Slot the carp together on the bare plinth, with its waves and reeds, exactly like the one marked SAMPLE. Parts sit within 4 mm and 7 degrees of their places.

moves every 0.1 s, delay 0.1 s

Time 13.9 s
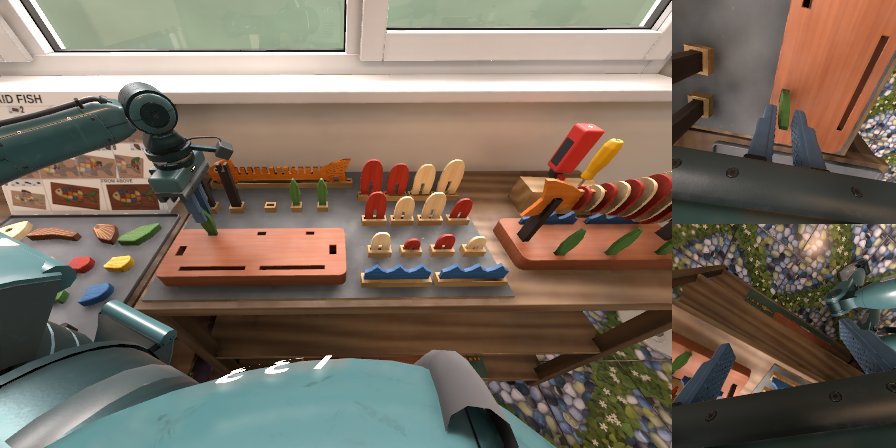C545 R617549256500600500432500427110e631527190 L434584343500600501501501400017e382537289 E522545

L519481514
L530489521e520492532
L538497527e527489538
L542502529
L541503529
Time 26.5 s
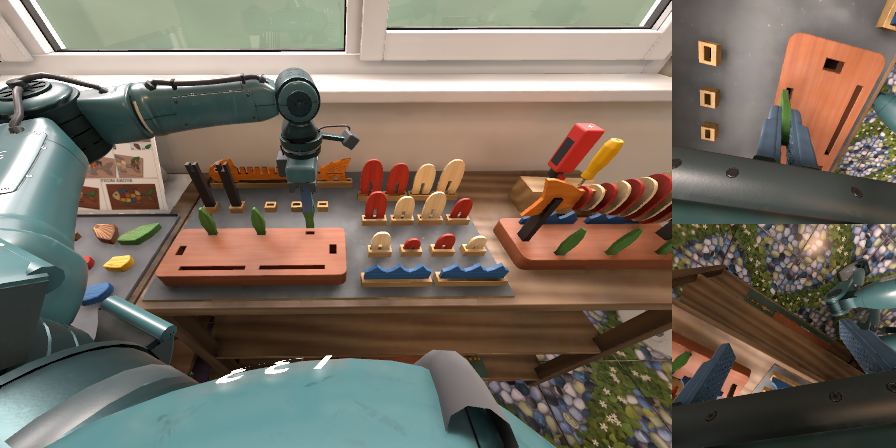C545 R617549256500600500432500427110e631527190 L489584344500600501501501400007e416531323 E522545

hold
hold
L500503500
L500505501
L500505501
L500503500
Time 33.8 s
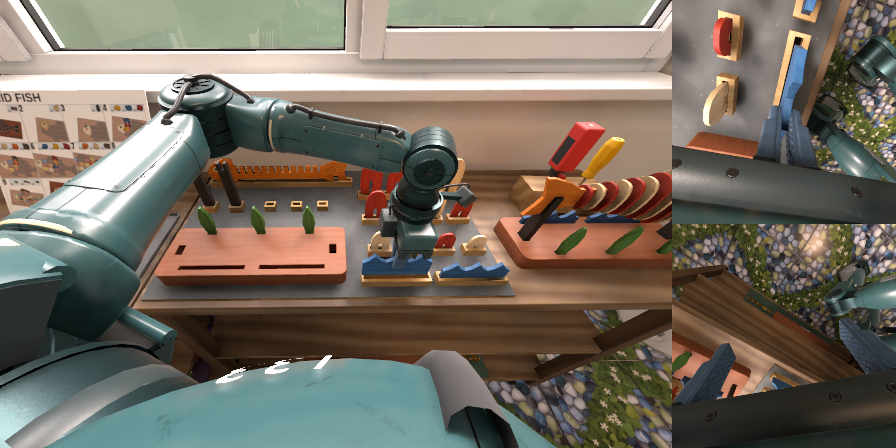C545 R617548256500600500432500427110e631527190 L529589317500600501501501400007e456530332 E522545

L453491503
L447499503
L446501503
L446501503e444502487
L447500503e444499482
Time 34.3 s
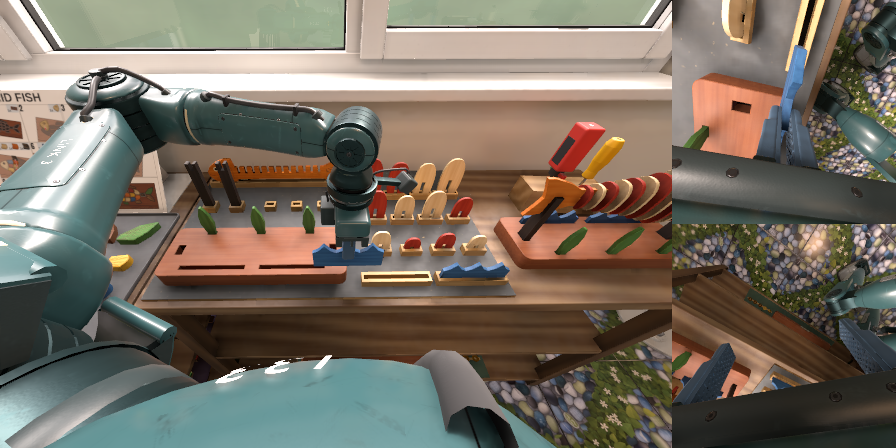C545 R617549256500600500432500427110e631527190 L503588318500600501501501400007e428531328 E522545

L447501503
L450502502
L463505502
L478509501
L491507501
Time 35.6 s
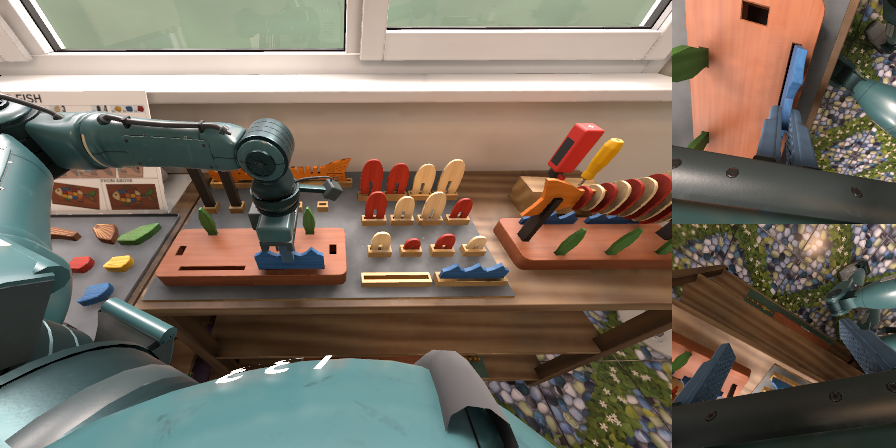C545 R617549256500600500432500427110e631527190 L481591319500600501501501400007e406534318 E522545

L500502501
L500501502
L500501503
L500501504
hold
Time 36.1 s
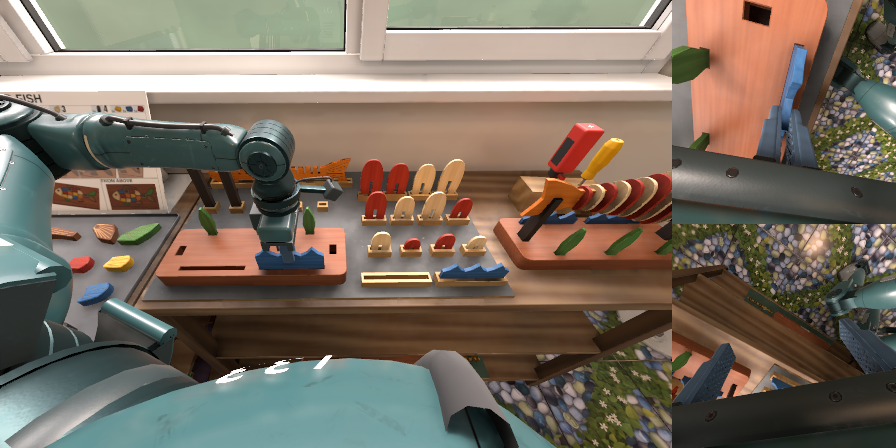C545 R617549256500600500432500427110e631527190 L481592320499600500501500400007e406534318 E522545

L500501502
L500502501
L500502500
L501501500
hold
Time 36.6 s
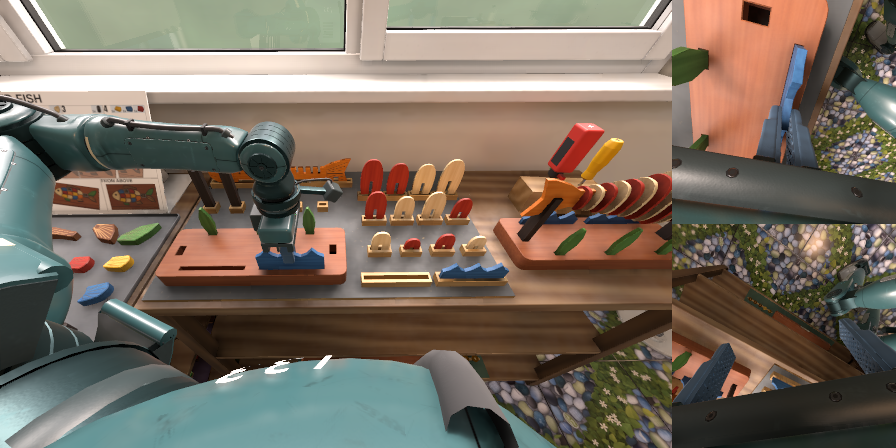C545 R617549256500600500432500427110e631527190 L481592320499600501501501400007e406534318 E522545

L501502500
L500503500
hold
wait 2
L500504500
L500509500
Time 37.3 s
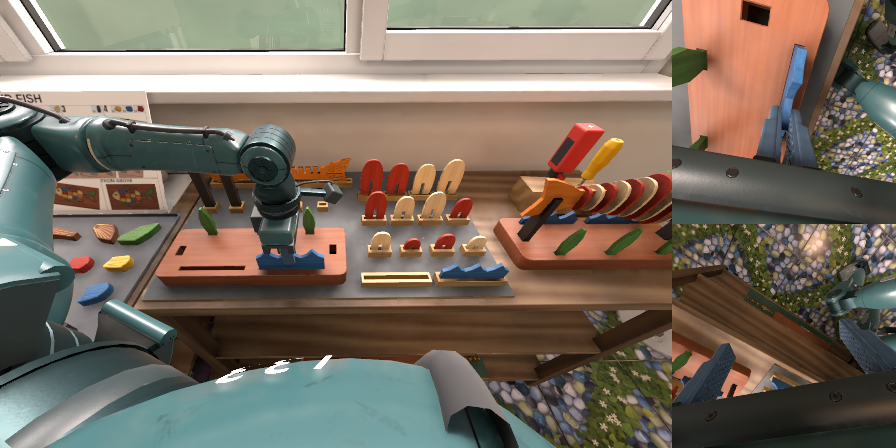C545 R617549256500600500432500427110e631527190 L481593320499600501501501400007e406535318 E522545

L500512500
L500511500
L500507500
hold
hold
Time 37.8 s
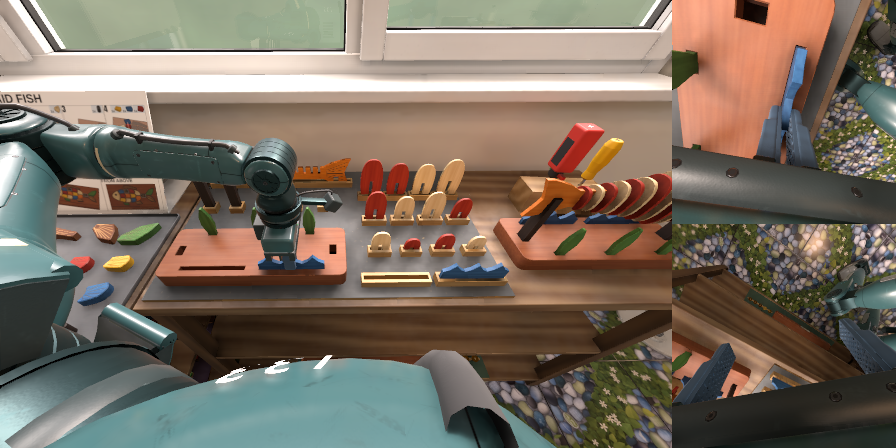C545 R617549256500600500432500427110e631527190 L481598320499600501501501400007e406536318 E522545

L500502500500500500510
hold
hold
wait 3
L500493500
L500483500
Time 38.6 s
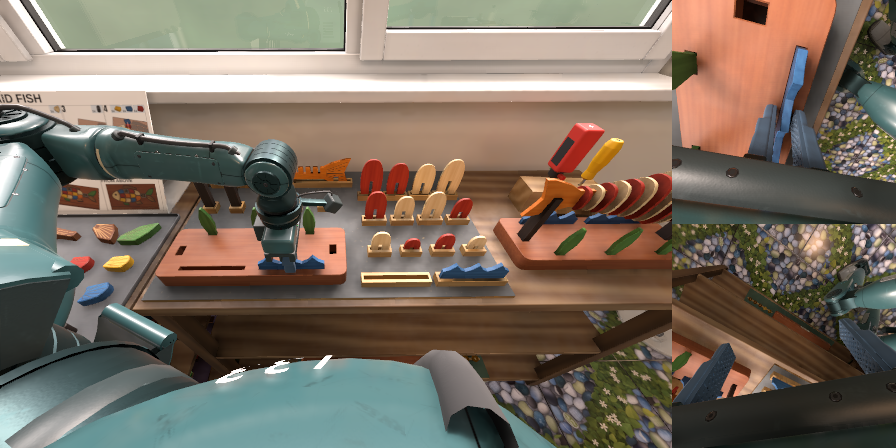C545 R617549256500600500432500427110e631527190 L481598320499600501501501400017e406536318 E522545

L506476500500500500511
L516475499e514485509
L531481500e529485518
L544490499
L552498498
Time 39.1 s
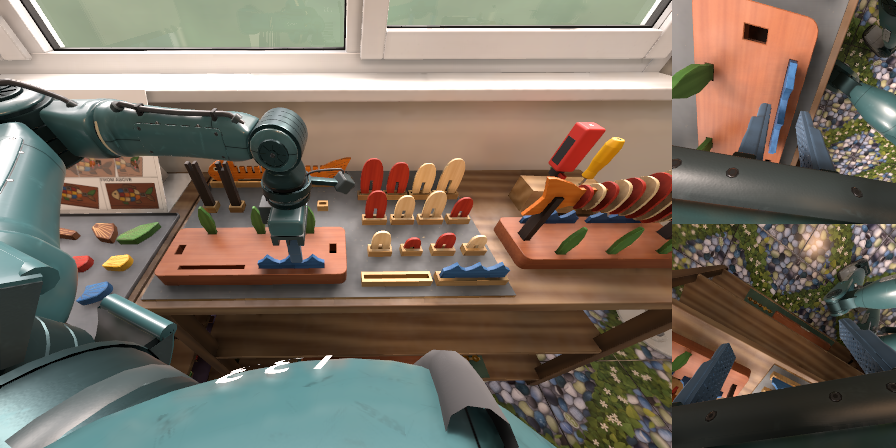C545 R617548256500600500432500427110e631527190 L490587320499600501501501400028e418530324 E522545

L554502498
L554502499
L554502499
L555502499
L555502499e552499503
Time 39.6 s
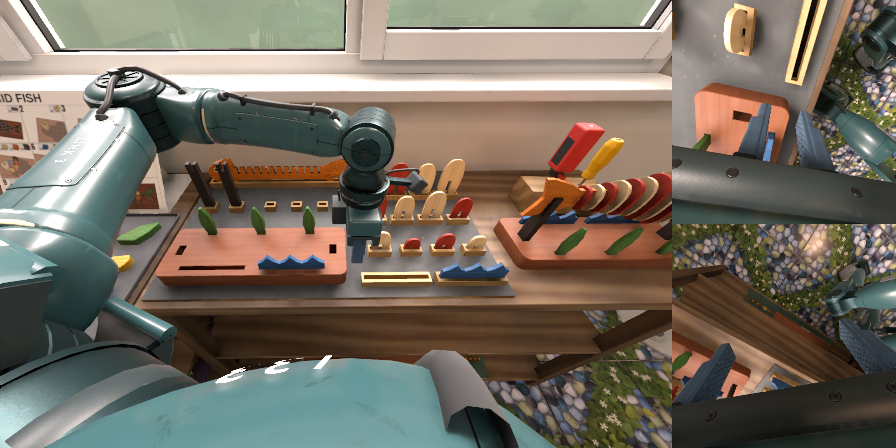C545 R617548256500600500432500427110e631527190 L518588319499600500501500400028e448530332 E522545

L554502499e553498498
L554503499e550501495
L554503499e552504491
L554502499e551503487
L554503499e551504483
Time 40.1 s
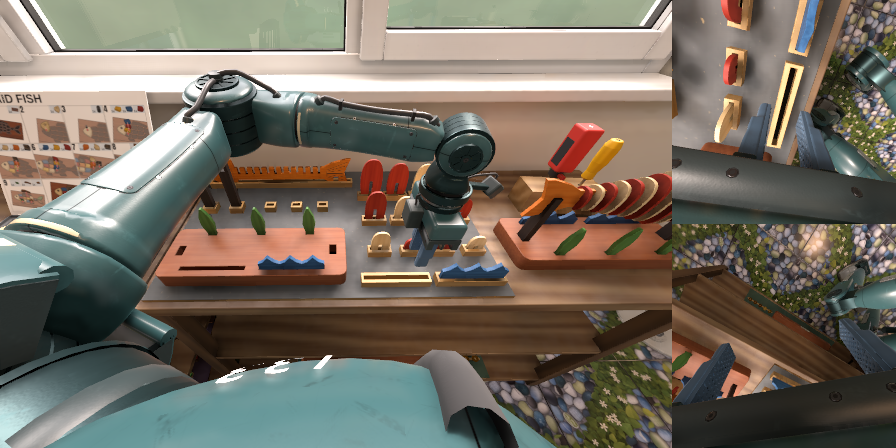C545 R617549256500600500432500427110e631527190 L547589317499600500501500400028e475531328 E522545

L554502499e551504479
L548502499e544504478
L537504500
L524505501
hold
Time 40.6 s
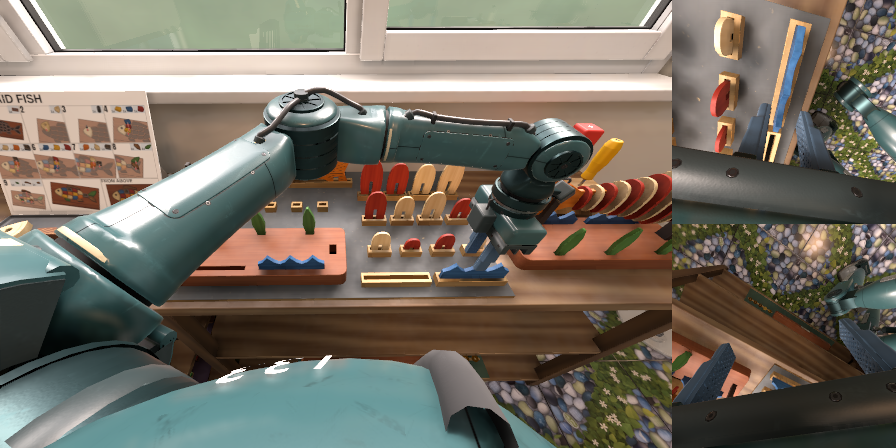C545 R617549256500600500432500427110e631527190 L570591316499600500501500400028e496533318 E522545

hold
hold
L500500501500500499500
L500502501
L501510501
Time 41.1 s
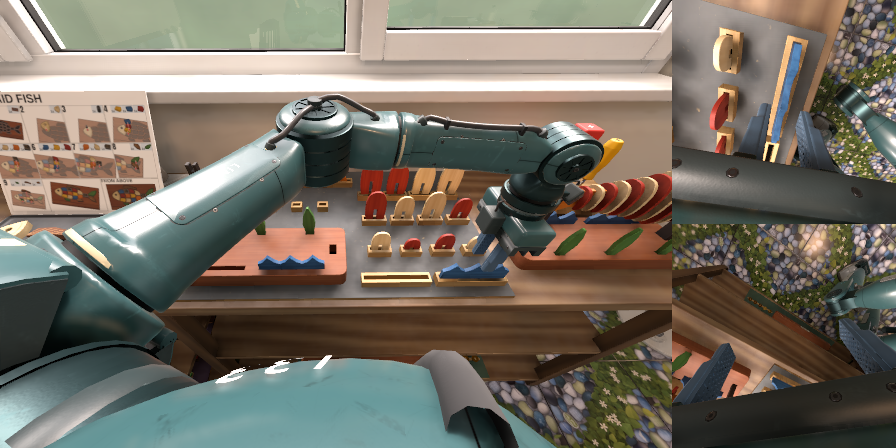C545 R617549256500600500432500427110e631527190 L572591316500600500501500400028e496534318 E522545

L501519500500500499490
L501523500
L500520500
L500512500
hold
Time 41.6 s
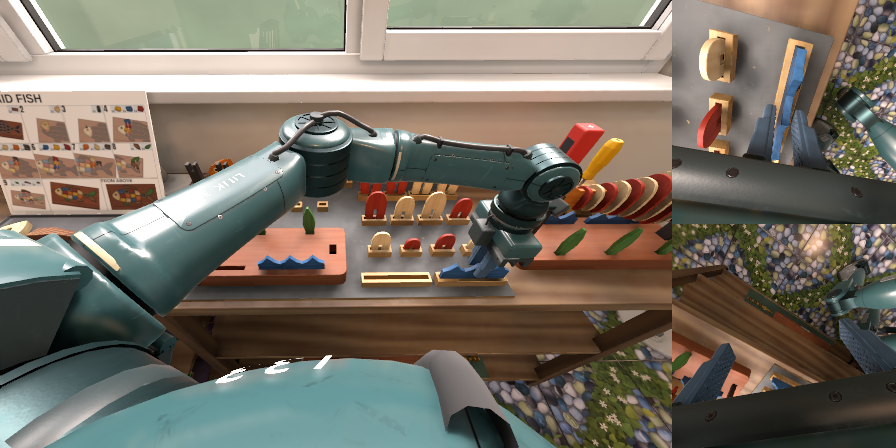C545 R617549256500600500432500427110e631527190 L572600317501600500501500400018e496539318 E522545

hold
L500500500501500500482
hold
hold
hold
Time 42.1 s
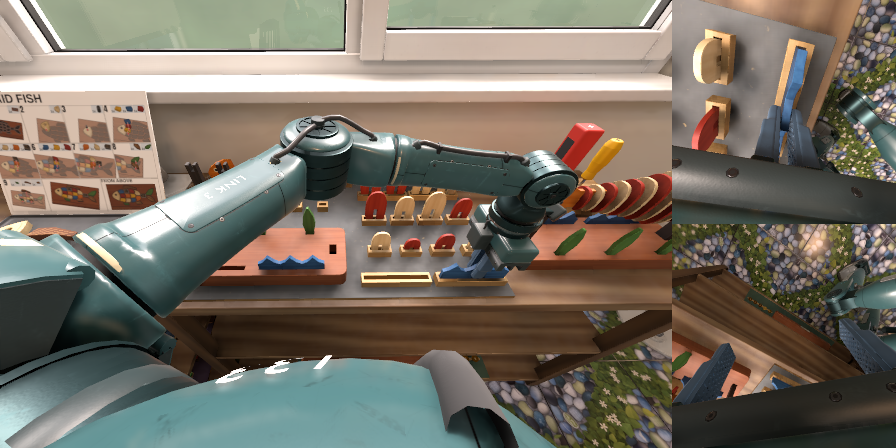C545 R617549256500600500432500427110e631527190 L572601317501600501501501400008e496539318 E522545

hold
hold
L500488500
L497477500
L485473501e484483510
L470478501e471483517
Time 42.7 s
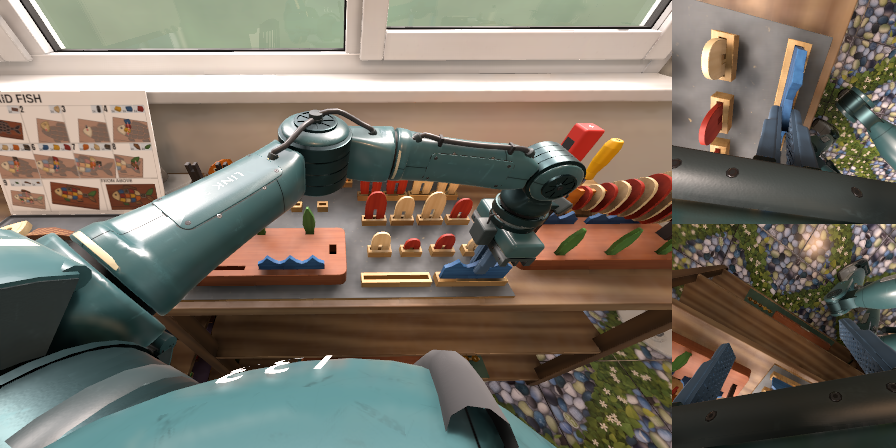C545 R617549256500600500432500427110e631527190 L571595317501600501501501400007e494535320 E522545

L457482502e460484521
L450485500
L446487501
L446487501
L446488501499500501500
